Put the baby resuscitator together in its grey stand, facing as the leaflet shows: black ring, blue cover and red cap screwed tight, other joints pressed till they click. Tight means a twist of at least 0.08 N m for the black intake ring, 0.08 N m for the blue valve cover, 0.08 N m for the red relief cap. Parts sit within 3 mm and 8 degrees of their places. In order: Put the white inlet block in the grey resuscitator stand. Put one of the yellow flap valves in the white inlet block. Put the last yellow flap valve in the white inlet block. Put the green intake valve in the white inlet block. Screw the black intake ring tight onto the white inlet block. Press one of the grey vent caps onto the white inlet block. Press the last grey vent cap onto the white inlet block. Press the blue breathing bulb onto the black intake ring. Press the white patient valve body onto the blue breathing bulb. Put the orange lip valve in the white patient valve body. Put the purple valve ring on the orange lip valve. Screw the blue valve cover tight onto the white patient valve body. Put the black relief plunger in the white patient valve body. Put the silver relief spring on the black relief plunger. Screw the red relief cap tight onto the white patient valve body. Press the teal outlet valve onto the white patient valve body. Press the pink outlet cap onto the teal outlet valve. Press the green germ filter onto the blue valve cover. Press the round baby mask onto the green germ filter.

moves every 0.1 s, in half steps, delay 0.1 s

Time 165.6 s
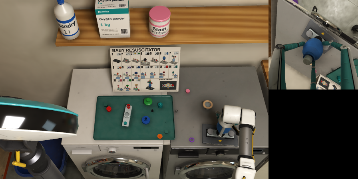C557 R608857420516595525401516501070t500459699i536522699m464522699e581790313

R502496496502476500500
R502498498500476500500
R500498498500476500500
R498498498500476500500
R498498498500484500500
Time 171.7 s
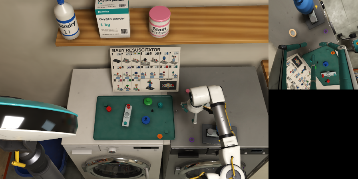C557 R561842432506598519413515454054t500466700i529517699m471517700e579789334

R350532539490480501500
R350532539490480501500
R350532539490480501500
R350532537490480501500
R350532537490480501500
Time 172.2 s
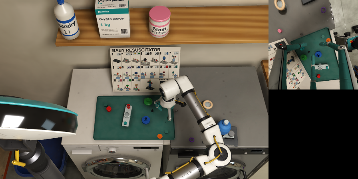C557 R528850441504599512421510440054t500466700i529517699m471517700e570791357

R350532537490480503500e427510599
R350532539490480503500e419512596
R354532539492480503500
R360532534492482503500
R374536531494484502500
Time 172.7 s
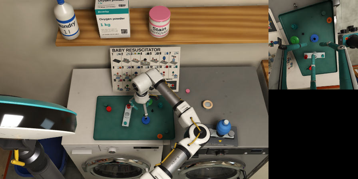C557 R494858449501600504431504427054t500466700i529517699m470517700e552794381

R401548523496488502500
R433560515498490502500
R464558507
R486544501
R496524498500500500500
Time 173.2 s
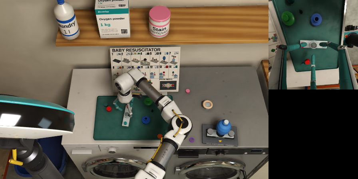C557 R474869454500600500438500421054t500466700i529517699m470517700e537800392

hold
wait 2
R498498498
hold
R498500498
R500500498
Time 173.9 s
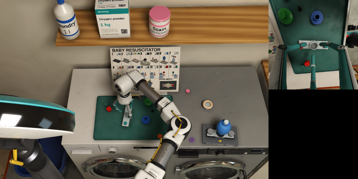C557 R474873455500600500438500421054t500466700i529517699m470517700e537802392

hold
hold
hold
R496508494
R495518492
R497526492
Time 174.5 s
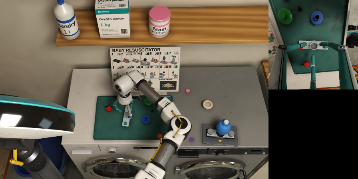C557 R474873454500600500438500421054t500466700i529517699m470517700e537802392

R498528496
R498524498
R498520498
hold
R498504498502500500500
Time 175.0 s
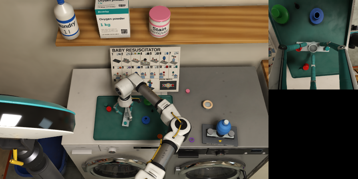C557 R474879454500600500438500421054t500466700i529517699m470517700e537805391

R498498498
Rt500503500i498499500m503499500
Rt500505500i496498500m505498500
Rt500505500i496498500m505497500
Rt500505500i496498500m505497500
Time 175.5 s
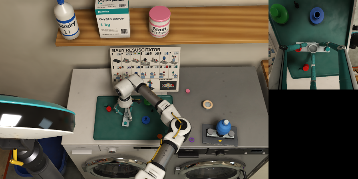C557 R474880454500600500438500421049t500469700i527516699m473516700e537805391

Rt500505500i496497500m504497500
Rt500505500i496497500m505497500
Rt500505500i496498500m505497500
Rt500505500i496498500m501500500
Rt500504499i495497499m505497498
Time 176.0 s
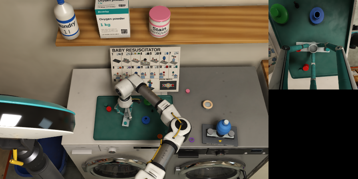C557 R474880454500600500438500421035t500476700i521512699m479512700e537805391

Rt500511496i486491495m516491494
Rt500514495i481489493m521487492
Rm519488493
hold
hold
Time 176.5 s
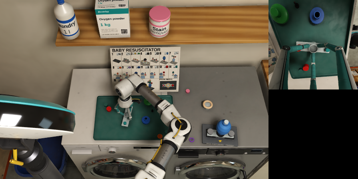C557 R474880454500600500438500421032t500478699i520512699m480511699e537805391

R498476498i483489494
R502450498
R518418493500502500500
R539404487500506500500
R575410479500510500500t500514496i481488493m521489493
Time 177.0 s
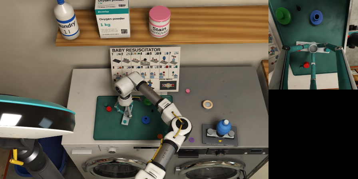C557 R475873454500600500438500421032t500478699i520512699m480511699e538802391

R604426470500514500500t500516495i479487492m523487492
R628442465498516500500t500518494i476485490m526486490
R638446462498516500500t500519494i474485490m526485490
R640446462498518500500
R640448462500518498500
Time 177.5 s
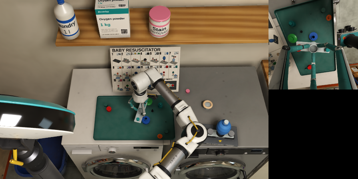C557 R498857448499600500431500428031t500479699i520511699m481512699e554795379

R640448462500518498500e564474417
R638446462500518498500
R640446462500518500500
R640446462498518500500
R640448462498518500500
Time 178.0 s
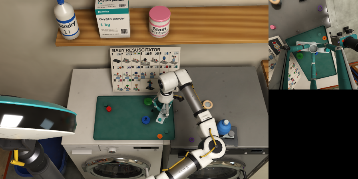C557 R530846440500600501421500439031t500479699i519512699m481512699e568790360

R638448462500518498500
R638446464500518498500
R640446462500518498500
R640448462500518498500
R640448462500518498500
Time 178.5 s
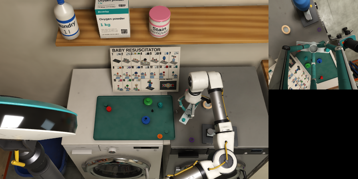C557 R562835431499600500413500450031t500479699i519512699m481512699e575787347

R640446462500518498500
R636446464500518498500
R628452465500516498500
R614462468500514498500
R590490473500512498500
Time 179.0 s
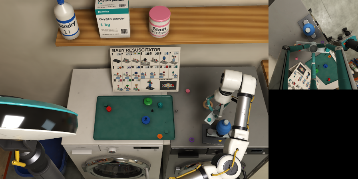C557 R594824424499600500407499463031t500479699i519512699m481512699e576783342

R567520481500510496500
R537536489
R516536493
R502520496
R496508496
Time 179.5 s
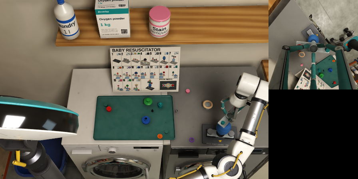C557 R608827420500600500405500469031t500479699i519512699m481512699e577783340

hold
hold
R496496498
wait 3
R494494498
hold
hold
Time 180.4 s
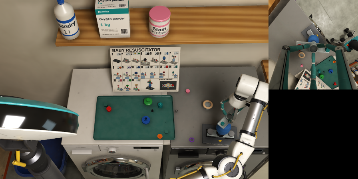C557 R608829420500600500405500469031t500479699i519512699m481512699e577784340

hold
hold
hold
Ri474484489m526484490
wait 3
R498506496500492502500
